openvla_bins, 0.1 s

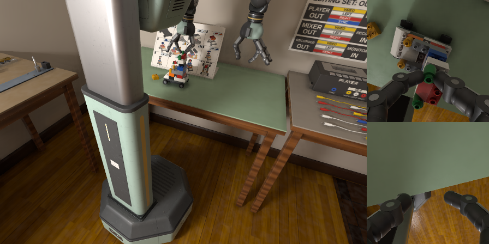R 270 -284 886, -7 77 63, 84 38 -38, 36, tips 0 -28 145, 23 102 129, 0 26 147, -23 103 129. L -2 -378 1064, -14 76 64, 99 16 2, 9, tips 0 15 144, 23 -78 145, 0 -11 146, -23 -78 145. Base. Camera 1299, 7 -78 -63

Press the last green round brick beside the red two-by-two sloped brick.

128 128 128 128 128 128 73 128 128 128 128 128 128 128 128 128 128 128 128 128 128 128 128 128 128 0 128 128 128 128 128 128 128 128 128 128 128 128 128 128 128
